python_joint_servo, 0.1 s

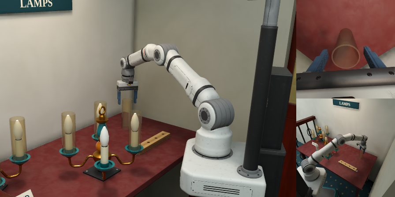R joints 48 60 53 0 67 12, 545 -531 161, 0 0 -100, 87 50 0, 82. Torso joints 516. Camera 92 1384 809, 16 -94 -30, -98 -18 4
arm.servo_j([0.831, 1.043, 0.931, 0.000, 1.171, 0.217])
arm.gripper.move(0.082)
torso.move(0.516)

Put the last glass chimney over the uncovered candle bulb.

arm.servo_j([0.831, 1.055, 0.939, 0.000, 1.149, 0.217])
